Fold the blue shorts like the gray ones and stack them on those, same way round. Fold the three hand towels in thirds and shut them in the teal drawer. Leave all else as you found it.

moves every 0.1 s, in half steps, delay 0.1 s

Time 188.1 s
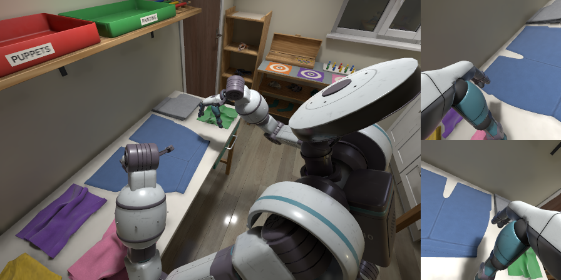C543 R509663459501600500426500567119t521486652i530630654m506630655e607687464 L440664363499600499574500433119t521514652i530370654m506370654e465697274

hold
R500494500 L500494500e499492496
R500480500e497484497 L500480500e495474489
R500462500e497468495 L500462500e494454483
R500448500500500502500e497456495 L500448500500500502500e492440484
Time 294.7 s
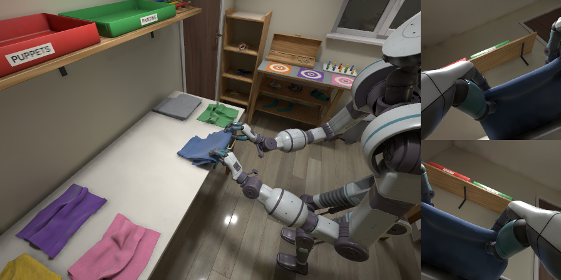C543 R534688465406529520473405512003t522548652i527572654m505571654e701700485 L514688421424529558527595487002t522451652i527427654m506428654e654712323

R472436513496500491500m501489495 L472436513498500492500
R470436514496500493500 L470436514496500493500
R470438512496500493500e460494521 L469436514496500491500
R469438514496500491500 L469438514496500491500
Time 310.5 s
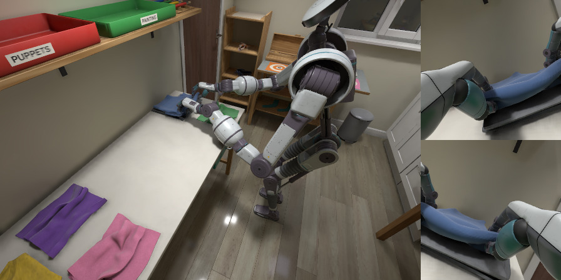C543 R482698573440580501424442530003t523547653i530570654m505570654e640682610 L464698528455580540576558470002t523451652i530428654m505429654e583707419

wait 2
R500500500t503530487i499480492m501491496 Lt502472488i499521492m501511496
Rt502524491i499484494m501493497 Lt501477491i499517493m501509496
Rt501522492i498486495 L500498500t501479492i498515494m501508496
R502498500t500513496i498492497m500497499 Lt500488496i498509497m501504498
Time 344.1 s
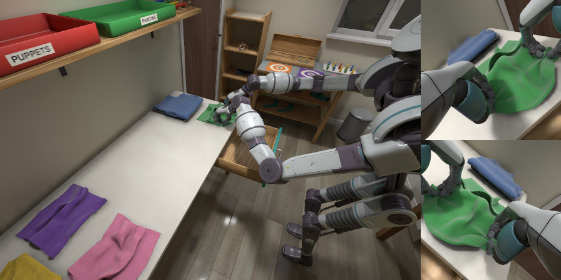C543 R552710556500600501402500521008t523550647i530575651m506583651e691650550 L531710511499600501581502441004t524446646i530426651m506419651e583678386

R500510500t499491504i500502502 L500510498t499510505i500497502m500501502
Rm500499501 Lt499509504m500501501
Rt499494502m500499501 Lt499508503i500498501
Rt499494502i500502501 Lt499508503i500498501
Rt499494502i500503501 Lt499509503i500498501m500500501
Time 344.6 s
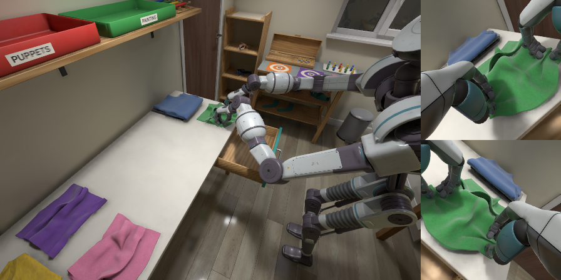C543 R552710556500600501402499521015t522543651i530576653m506581653e691650549 L531709511499600501581502441010t522453650i530424653m506421653e583678386

Rt499492502i500505501m500502501 L500512500t499511503i500495501m500497501
Rt499488502i500509501m500506501 Lt499516503i500491501m500493501
Rt499485502i500511501m500508501 Lt499519503i500488501m500491501
Rt500486502i500510501m500508501 L500512498t499519503i500490501m500491501
Rt500487501i500508501m499507501 Lt500518502i500493501m499493501
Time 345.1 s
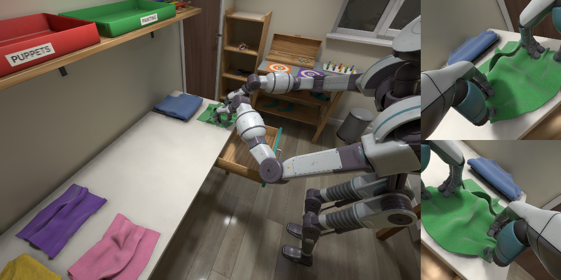C543 R552710556500600501402500521032t521534652i530586654m506586654e691650549 L531709511499600501581502441030t521464652i530413654m506413654e583678386

R500512500t500488501i500506501 Lt500517502i500495501
Rt500489501m499504501 L500512500t500516501m499496500
Rt500498501i501500500m500500501 Lt500505501i500501500m500501500
Rt501506500i500496499 Lt500495500i500504499
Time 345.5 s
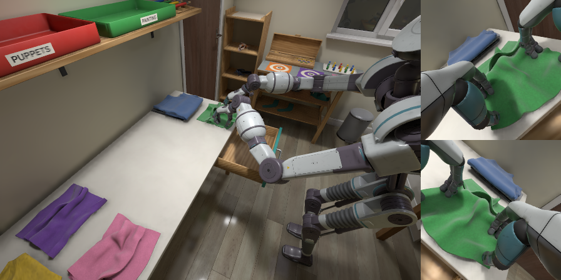C543 R552710556500600501402500521043t521526653i530590655m505589654e691650550 L531709511499600501581501441046t521476653i530410655m505410654e583678386

Rt502520496i500488497m501495499 Lt501480497i500512498m501506499
R500512500t503533491i499480495m501491497 Lt502467492i500519495m501509497
Rt504535488i500479494m500488496 Lt504463488i499521493m500511496
Rt503524492i500484496m500490498 Li499517494m500510497
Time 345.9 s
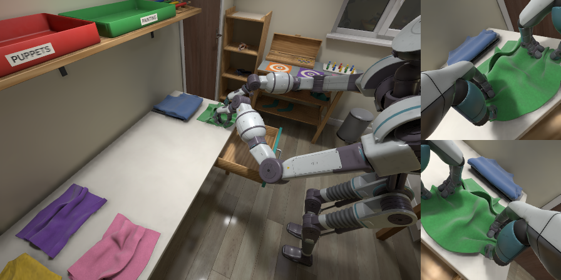C543 R552710556500600501402500521006t523551647i529575651m506581651e691650549 L531710511499600501581501441005t523448647i530426651m506419651e583678386

R502506500t502512496i500489497 L500506498t501490497i500508498m500506500
R502508500t501506499i500492499m500496501 L500508498t500497500i500505500m500501502
R502510500t500502500i500494499 Lt500502502i500503501m500499502
R500512500t500498502i500497500m500498501 L500510500t499504503i500502501
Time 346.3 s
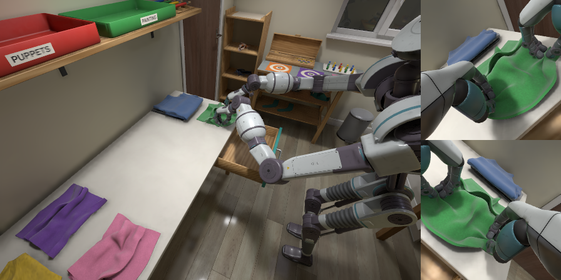C543 R552710556500600501402500521004t523551648i530574652m506578653e691650549 L531710510499600501581502441003t523448648i530426652m506424652e583678386

Rt499496502i500499500 L500512500t499505503i500500501m500499502
R502514500t499495502i500500501 L500514500t499506503i500499501
Rt499495502i500501501m500500501 Lt499506502
Rt500493502i500503501m500501501 L500514500t499508502i500497501m500497501
Rt500490502i500505501m500503501 Lt499512502i500494501m500496501
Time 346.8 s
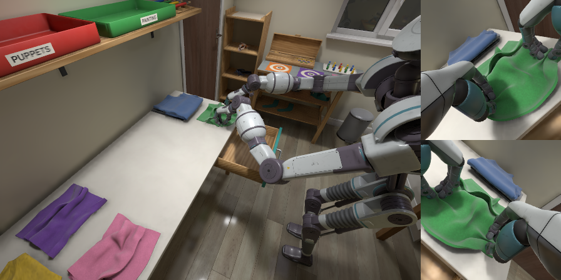C543 R552710556500600501402499521008t522547651i530574653m506577653e691650549 L531709511498600501581502442005t522451651i530427653m506424653e583678386

R500514500t499489502i500507501m500504501 L500512500t499513502i500493501m500495501
Rt499489502i500507501 Lt500513503i500492502m500495502
R500514500t500490502i500506501m500504501 Lt500512502i500494501m500495501
Rt500495502i500501501m500501501 Lt500506502i500498501m500500501
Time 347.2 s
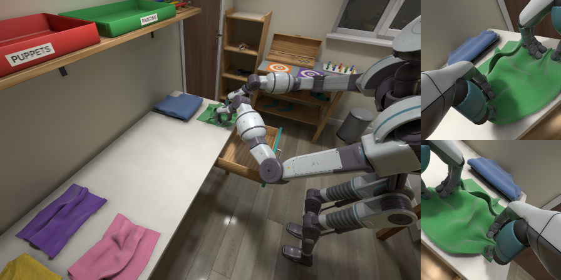C543 R552710556500600501402500521017t521541652i530579654m506579653e691650549 L531709511499600501581502441017t521459652i529422654m506421653e583678386

R500512502t501502500i500499500 Lt500499500i500501500
Rt502514497i500492498m500497499 L498512499t501491499i500506499m500503500
Rt503524492i500485495m500493498 Lt502483495i500511497m500505498
R500512500t503528490i499482494m500491497 Lt503476492i500515495m500508497
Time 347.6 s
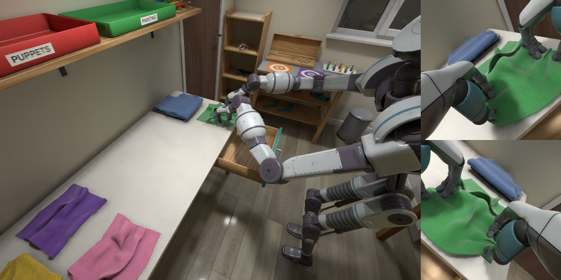C543 R552710556500600501402500521017t522541652i530578654m506579654e691650549 L531709510499600501581502441018t521460652i529421654m506421654e583678386

R500510500t503524489i499484494m500491497 Lt503475490i500516494m500509497
Rt503524489i499484494m500492497 Lt503478490i500515494
Rt503525489i500483494m501492498 Lt503476489i499517494m500506498
R500512500i500482494m501492498 L500510500t503475489i499518493m500506498
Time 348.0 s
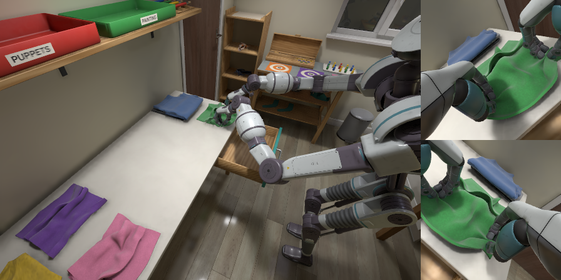C543 R552710556500600501402500521003t522550650i529573652m506574652e691650549 L531709510499600501581502441001t523449650i530427652m506428652e583678386

Rt504525488i500481493m501491497 L500512500i499519493m500506498
Rt504527488i500481493m500490497 Lt503474489m501507498
Lt503474488i500520492
Ri500480493 Li500521492m501507497
Rt504528487i499479492m500490496 Lt503473488m500508497
hold
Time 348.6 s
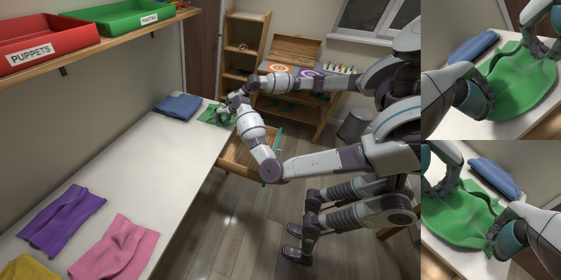C543 R552710555500600501402499521002t522550651i529572653m505572653e691650549 L531709510499600501581502441000t523448651i530427653m506430652e583678386

Rt504529487m501490496 Lt503473487i500521492
Lt503472487i499522492m500508497
Rm501490496 L498512500i499522491
Ri501479491 Li499522491
Rt504530486 Lt504471486i500523491m501508496
Rm501489496 L500512500
Lt503470486
hold
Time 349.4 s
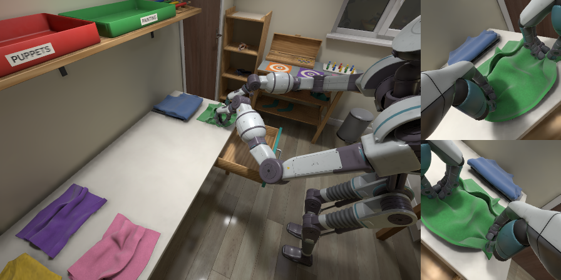C543 R552710556500600501402499521001t522550651i529572654m506572654e691650549 L531709510499600501581502442000t523448651i531428654m506431653e583678386

Ri499478491
Lm501509496
Li498523490
L500510500
R502506501 L498504500
R502496501 L498494500
R500482502 L498480500
